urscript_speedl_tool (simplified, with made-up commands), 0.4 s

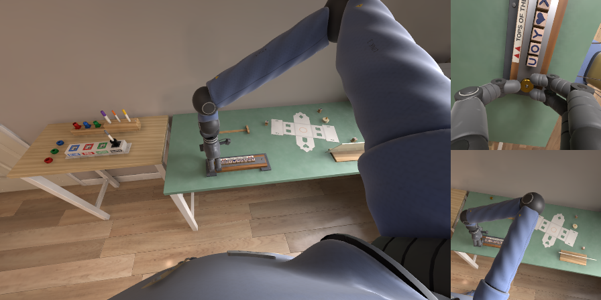R -60 674 448, 0 100 0, 24 0 -97, 15, tips 0 -21 159, 15 16 161, -15 17 161. Base. Camera 1503, 0 78 62, 100 0 0

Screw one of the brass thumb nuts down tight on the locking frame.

speedl(in_tool([0.003, 0.003, 0.000, -0.01, -0.01, 1.86]), a=5)
rq_move(254)
set_thumb([0.000, 0.032, -0.018])
set_index([0.000, -0.028, -0.012])
set_middle([0.000, -0.027, -0.017])
set_base([0.000, 0.000, 0.000])
